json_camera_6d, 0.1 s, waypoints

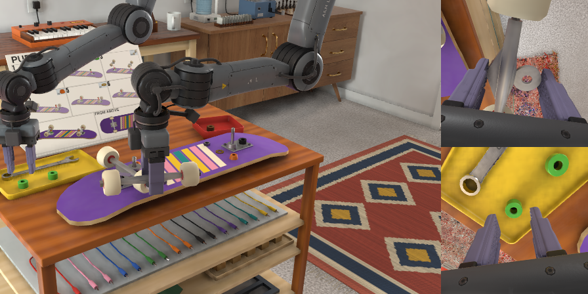R -495 52 1346, -5 91 41, 100 1 9, 40. L -140 69 1114, -4 92 40, 32 39 -86, 64. Base. Camera 1411, 4 -91 -40
{"right": {"position": [-0.495, 0.052, 1.346], "rotation": [-0.077, -0.409, 0.909, 0.996, 0.011, 0.089], "gripper": 0.040}, "left": {"position": [-0.140, 0.069, 1.114], "rotation": [0.947, -0.089, 0.310, 0.319, 0.393, -0.862], "gripper": 0.064}, "base": [0.000, 0.000, 0.000]}

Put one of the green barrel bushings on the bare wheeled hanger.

{"right": {"position": [-0.496, 0.065, 1.352], "rotation": [-0.077, -0.408, 0.910, 0.996, 0.011, 0.089], "gripper": 0.040}, "left": {"position": [-0.141, 0.067, 1.113], "rotation": [0.943, -0.094, 0.319, 0.329, 0.393, -0.859], "gripper": 0.054}, "base": [0.000, 0.000, 0.000]}
